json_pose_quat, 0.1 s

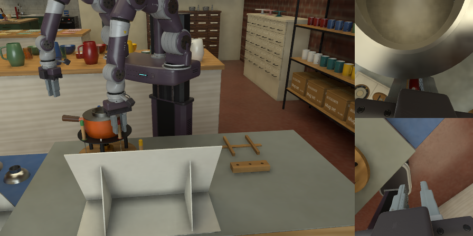R 387 -267 238, -1 0 -100, 10 -99 0, 25. L 391 149 168, -1 0 -100, -93 36 1, 25. Base. Camera 1108 936 645, -75 -54 -38, -58 82 -1
{"right": {"position": [0.387, -0.267, 0.238], "rotation": [0.000, -0.999, -0.051, 0.003], "gripper": 0.025}, "left": {"position": [0.391, 0.149, 0.168], "rotation": [0.001, 0.567, -0.824, -0.003], "gripper": 0.025}, "base": [0.000, 0.000, 0.000]}

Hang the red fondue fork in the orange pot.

{"left": {"rotation": [0.000, 0.566, -0.824, -0.003]}}
